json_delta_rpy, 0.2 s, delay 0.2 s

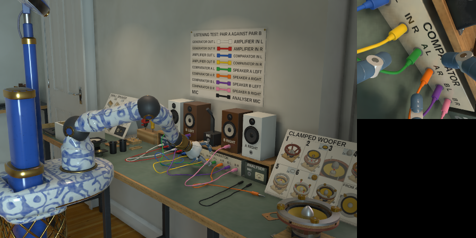R 692 -141 68, 84 0 -55, 27 -87 42, 70, tips 0 -43 146, 37 22 145, -37 22 145. Base. Camera -592 -1452 642, 63 75 -20, 77 -64 0

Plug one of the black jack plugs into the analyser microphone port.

{"arm": {"position": {"x": -16.4, "y": 0.8, "z": 13.7}}}
